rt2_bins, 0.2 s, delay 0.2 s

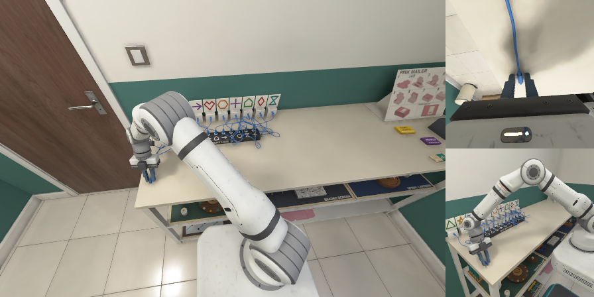R 414 445 15, -38 1 -93, -3 -100 0, 19. Base. Camera 0 143 687, 64 -6 -76, -9 -100 0

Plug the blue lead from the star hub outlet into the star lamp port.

0 128 128 128 128 128 128 255 128 128 128
